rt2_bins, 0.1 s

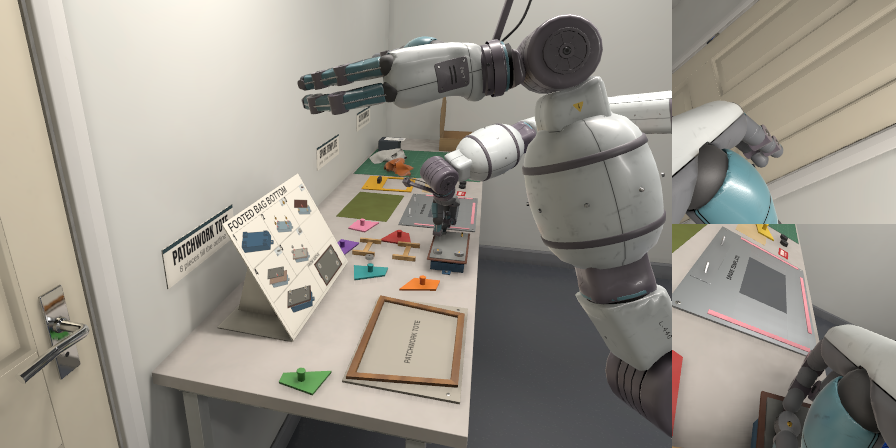R 745 -441 48, 0 -1 -100, -32 -95 1, 10, tips 23 36 133, 26 77 136, 9 55 79. L 840 366 587, 89 -45 -9, -43 -88 19, 119, tips 21 14 152, 30 -130 154, 6 -130 154. Base. Camera 672 1017 636, 26 -89 -36, -96 -28 -1

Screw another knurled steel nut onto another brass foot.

0 129 128 128 128 128 171 218 128 127 128 128 129 128 128 128 128 128 128 128 128 128 128 0 128 128 128 128 128 128 128 128 128 128 128 128
